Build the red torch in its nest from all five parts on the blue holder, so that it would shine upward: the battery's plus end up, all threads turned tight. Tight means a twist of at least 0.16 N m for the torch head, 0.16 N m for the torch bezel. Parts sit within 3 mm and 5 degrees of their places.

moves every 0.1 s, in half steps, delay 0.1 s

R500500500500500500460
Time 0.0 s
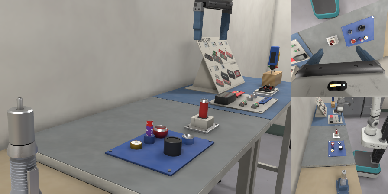C513 R548510466501600500426501433110e633437433

R492508497500492500460
R483520491500478500460
R465540482500458500460
R444560472500438500460
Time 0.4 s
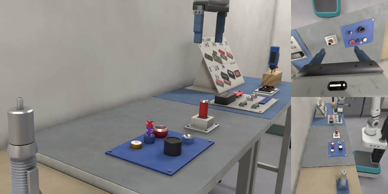C513 R544515464501600500438501422088e630438434

R429574466500426500460
R425580463500420500460
R425582463500420502462
R423582463500420502500
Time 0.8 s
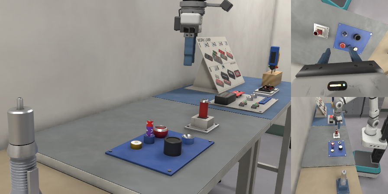C513 R531529458501600500483501402056e618441435

R423582463500418502500
R425580463500418502500
R433580464500428502500
R440578470500442502500
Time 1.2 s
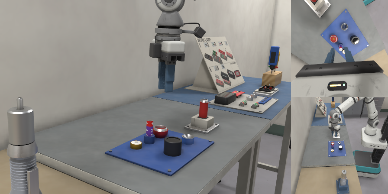C513 R515546450501600500540500408032e601449435

R459564481500462502500
R481546491500482502500
R496524497
R500510500
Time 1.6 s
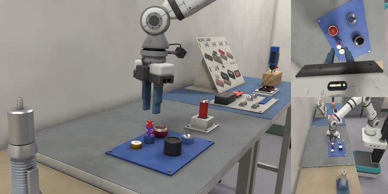C513 R508559447500600500561500420032e590456435

hold
hold
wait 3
R500512500
R500524502
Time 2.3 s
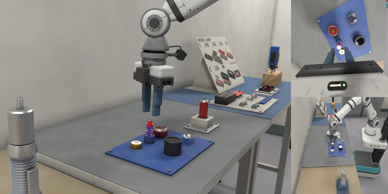C513 R508559447500600500560500420032e589457435

R498528502
R498524502500500500481
R500516500
hold
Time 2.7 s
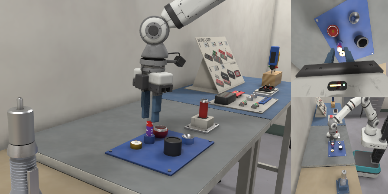C513 R508565447500600500560500420032e587459435

R500502500
R500500500
hold
hold
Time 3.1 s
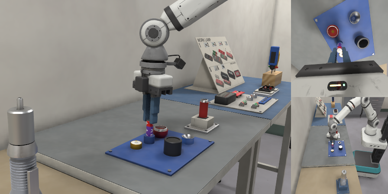C513 R508565447500600500560500420017e587459435

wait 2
R500484500
R502466500
R504440503
R510424510
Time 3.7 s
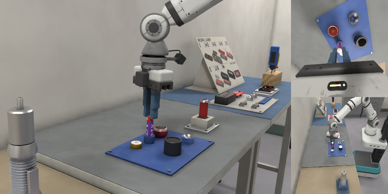C513 R508561447500600500560500420017e588458435

R530426527
R553442547
R569456562
R574460567
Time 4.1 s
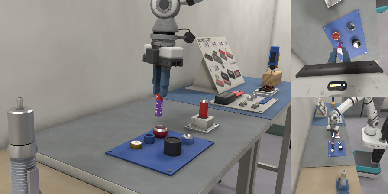C513 R516547454500600500560500420017e597451436

R577462570
R579466570
R581474573
R581482573
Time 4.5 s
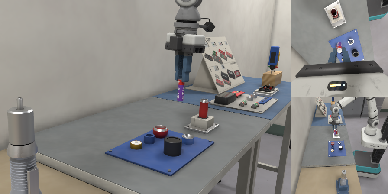C513 R532539469499600499560500420017e611445439

R575492570
R565498560
R548500543
R530500527
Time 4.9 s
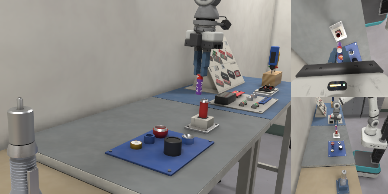C513 R547538482500600499560500420017e621441442

R514502513
hold
hold
hold
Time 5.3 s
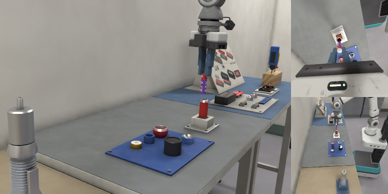C513 R550538484500600500560500420017e623441442

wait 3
R505506505
R510514510
R511522508
R507528505
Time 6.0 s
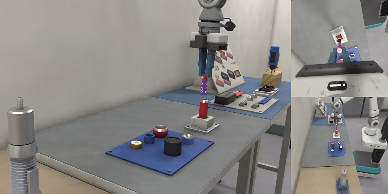C513 R551540485500600500560500420017e623441442

R504530503
R502530502
R500536500
R500544500
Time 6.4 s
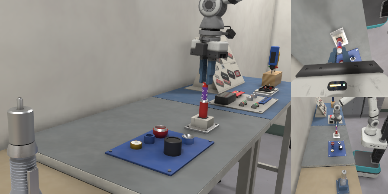C513 R552546486500600500560500420017e621442444

R500546500
R500542500
R500530500
R500518500
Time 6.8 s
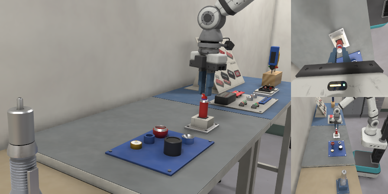C513 R552555486500600500560500420017e617443446

R500508500
hold
hold
R500502500500500500510
hold
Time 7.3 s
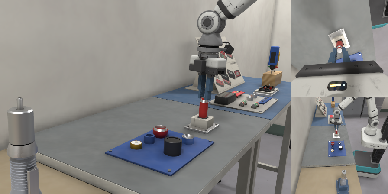C513 R552557486500600500560500420017e616444447

hold
hold
hold
hold
R500484500
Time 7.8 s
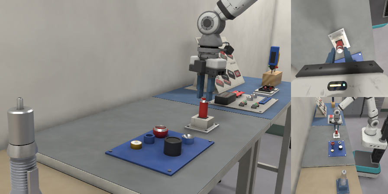C513 R552558486500600500560500420027e616444447

R498468498500498500531
R488458490500490500500
R471460477500478500500
R448480459500454500500
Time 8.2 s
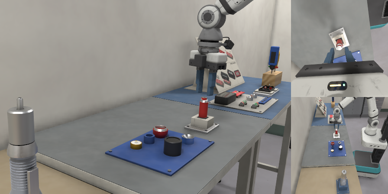C513 R551552485500600500563500422039e618443445

R428502443502432500500
R415522437502418500500
R414532435500414500500
R418538435500414500500
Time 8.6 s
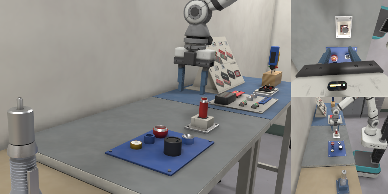C513 R537551475500600501590500457058e610445443

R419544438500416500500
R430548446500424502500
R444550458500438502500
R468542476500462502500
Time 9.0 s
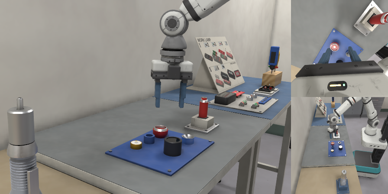C513 R519562461500600500598500521058e593454440

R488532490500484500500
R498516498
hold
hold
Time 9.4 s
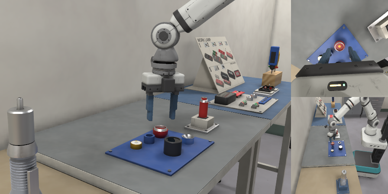C513 R516567459501600501594499533058e590457440

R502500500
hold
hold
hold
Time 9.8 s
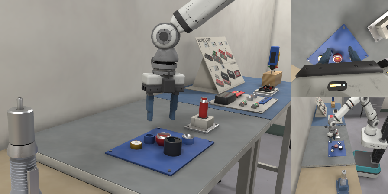C513 R516567459500600500595500533058e591456440

R502500488498536500500
R504502476498572500500
R505502472500588500500
R502500476500582500500
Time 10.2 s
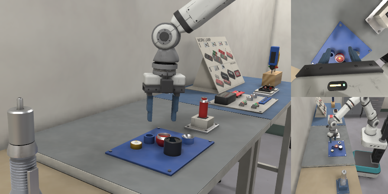C513 R516568457500600500600500508058e591456439

R500500486500552500500
R501500494500520500500
hold
hold
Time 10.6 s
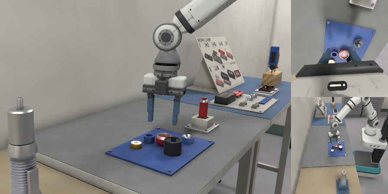C513 R517568453500600500595500469058e591456438

hold
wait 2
R502500490500470500500
R502500478500438500500
R502500462500412500500
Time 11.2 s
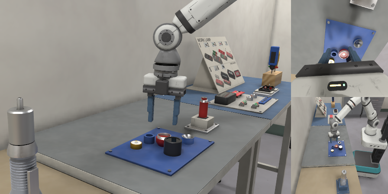C513 R517568452500600500599500483058e591455437

R504500454500400500500
R505498460500406500500
R502498474500422502500
R502500488500454502500
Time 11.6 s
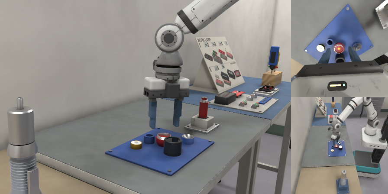C513 R517568444500600500588500548058e592454434

R501500496500484500500
hold
hold
hold
